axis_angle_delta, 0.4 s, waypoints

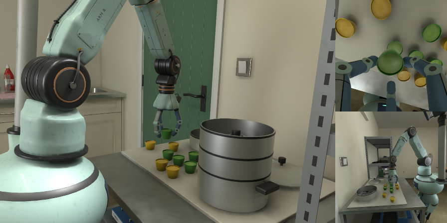R 387 146 126, 0 1 -100, -8 -100 -1, 53, tips 0 -34 146, 25 16 148, -35 20 146. Base. Camera -121 -662 394, 53 83 -19, 85 -53 3

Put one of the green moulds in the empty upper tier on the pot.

position: 0.0 -8.3 6.5; rotation: -0.02 0.00 -1.00 25.4; gripper: 3.9; thumb: 0.0 0.2 0.0; index: -0.2 -0.3 -0.1; middle: -0.1 0.0 0.0
base: 0.0 0.0 0.0
